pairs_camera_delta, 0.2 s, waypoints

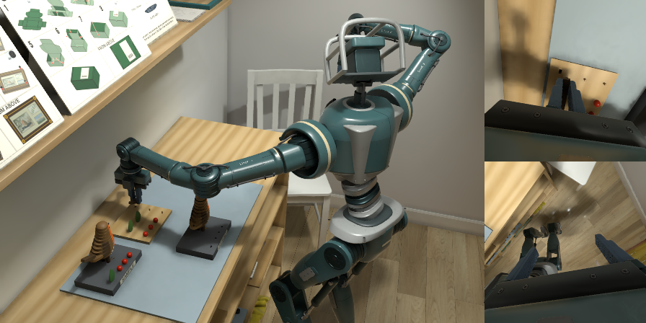R 417 -332 2047, -2 85 53, 74 -35 58, 110. L -362 129 1796, 0 81 59, 95 18 -24, 12. Base. Camera 1979, 2 -85 -53

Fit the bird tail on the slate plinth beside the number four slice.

R: position x=+0 y=+0 z=+0 | L: position x=+34 y=-3 z=-40 rotation rx=+1.4 ry=-0.8 rz=+1.3 grip=-12 | base forward=+0 left=+0 turn_left=+0.0
